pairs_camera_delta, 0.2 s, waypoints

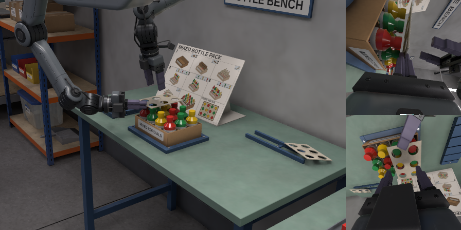R -66 -119 1638, 14 87 48, -61 -31 73, 65. L -113 -41 1646, 100 1 5, 3 -92 -38, 2. Base. Camera 704, 3 -93 -37

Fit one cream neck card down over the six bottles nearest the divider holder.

R: position x=+0 y=+0 z=+0 | L: position x=+0 y=+5 z=+2 rotation rx=-0.2 ry=-0.2 rz=-0.1 grip=-2 | base forward=+0 left=+0 turn_left=+0.0
